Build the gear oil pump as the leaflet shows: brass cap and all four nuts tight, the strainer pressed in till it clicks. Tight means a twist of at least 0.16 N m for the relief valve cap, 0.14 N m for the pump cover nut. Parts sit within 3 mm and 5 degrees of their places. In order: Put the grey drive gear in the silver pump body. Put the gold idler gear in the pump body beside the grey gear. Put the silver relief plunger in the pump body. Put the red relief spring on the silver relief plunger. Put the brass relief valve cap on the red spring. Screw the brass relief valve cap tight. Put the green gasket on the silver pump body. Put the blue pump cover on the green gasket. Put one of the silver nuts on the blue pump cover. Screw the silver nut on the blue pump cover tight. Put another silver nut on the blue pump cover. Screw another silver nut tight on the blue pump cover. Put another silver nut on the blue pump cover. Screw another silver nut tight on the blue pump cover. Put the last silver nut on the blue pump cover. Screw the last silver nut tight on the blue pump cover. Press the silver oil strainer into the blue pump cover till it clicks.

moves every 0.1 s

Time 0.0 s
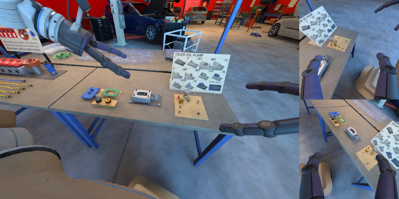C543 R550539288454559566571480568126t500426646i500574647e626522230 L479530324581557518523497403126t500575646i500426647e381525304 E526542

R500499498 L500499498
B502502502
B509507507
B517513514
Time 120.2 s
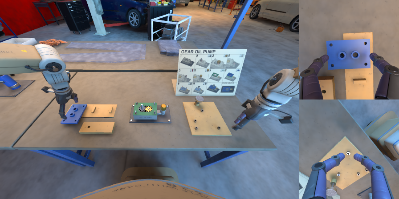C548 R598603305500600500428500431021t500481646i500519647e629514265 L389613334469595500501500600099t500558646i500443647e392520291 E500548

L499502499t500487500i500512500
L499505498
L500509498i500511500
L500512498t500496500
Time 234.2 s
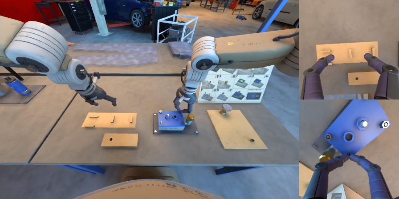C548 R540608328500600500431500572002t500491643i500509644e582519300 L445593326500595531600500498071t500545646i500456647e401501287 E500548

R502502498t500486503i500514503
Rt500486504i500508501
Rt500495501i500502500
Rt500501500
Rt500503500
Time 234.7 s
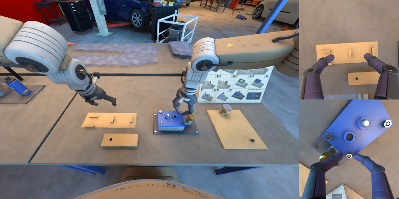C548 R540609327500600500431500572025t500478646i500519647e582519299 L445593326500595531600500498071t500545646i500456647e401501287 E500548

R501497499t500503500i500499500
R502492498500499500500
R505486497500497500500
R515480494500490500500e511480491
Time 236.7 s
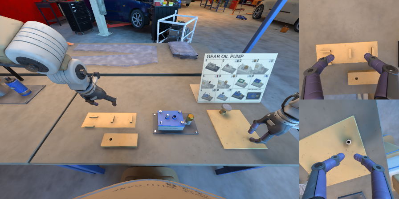C548 R619615297499600500458500409021t500481646i500519646e639530249 L445593326500595531600500498071t500545646i500456647e400501287 E500548

R517506492500488498500
R508501497
R502498499501499499500
hold
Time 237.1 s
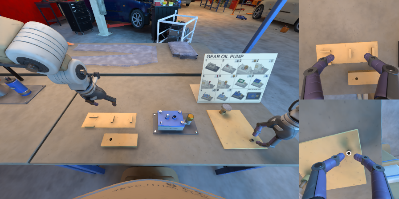C548 R626618294500600500473500404021t500481646i500519646e640533246 L445593326500595531600500498071t500545646i500456647e400501287 E500548

hold
hold
hold
R498498499
R497498499
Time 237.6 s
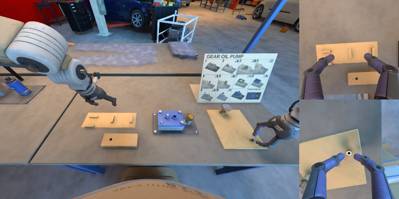C548 R626618294500600501473501404021t500481646i500519646e640533245 L445593326500595531600501498071t500545646i500456647e400501287 E500548

hold
hold
hold
R499501499500499500500
R499504499
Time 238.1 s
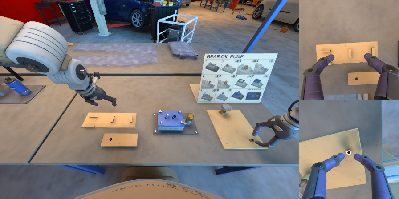C548 R626618294500600501473500404021t500481646i500519646e640533246 L445593326500595531600501498071t500545646i500456647e400501287 E500548

R500508500500499500500
R500510500
R499508499
R499505498
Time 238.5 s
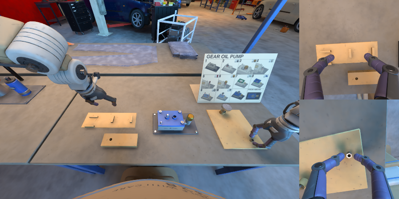C548 R626623294500600500474500403021t500481646i500519646e640533247 L445593326500595531600501498071t500545646i500456647e400501287 E500548

hold
R499499499
hold
hold
Rt500506500i500495500
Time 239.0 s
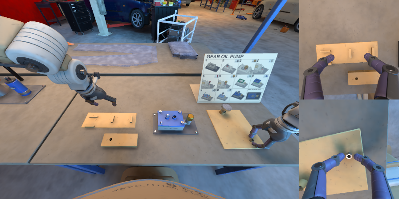C548 R626623294500600500474500403021t500481646i500519647e640534247 L445593326500595531600500498071t500545646i500456647e400501287 E500548

hold
Rt500506500i500495500
Rt500506500i500495500
Rt500504500i500495500
Rt500504498i500494498
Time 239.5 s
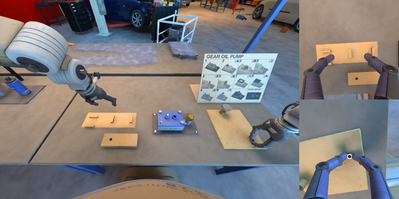C548 R626623294500600500474500403010t500488647i500514647e640534247 L445593326500595531600501498071t500545646i500456647e400501287 E500548

Rt500507496i500488495
Rt500511494i500483492
hold
Rt500512495
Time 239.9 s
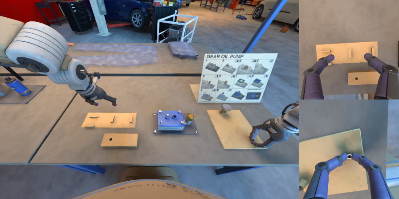C548 R626623294500600500474500403008t500489646i500513647e640534247 L445593326500595531600501498071t500545646i500456647e400501287 E500548

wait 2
R499497499
R498494499500499500500
R496489500500497500500
R490478501500492500500
